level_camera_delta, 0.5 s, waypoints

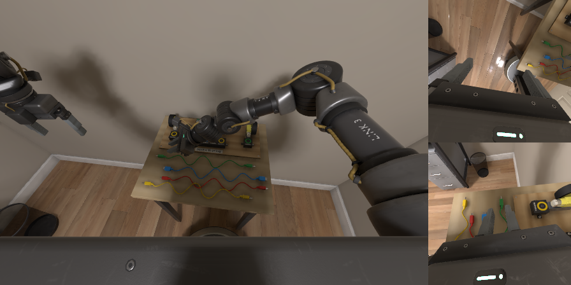R -176 525 356, -77 63 8, 3 -9 100, 24. L -466 362 305, 0 100 0, 100 0 0, 110. Base. Head 0 54. Camera 1419, 0 81 59, 100 0 0

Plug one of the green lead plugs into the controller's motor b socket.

R476546502491509510500 L500500500 B500500499 E505498
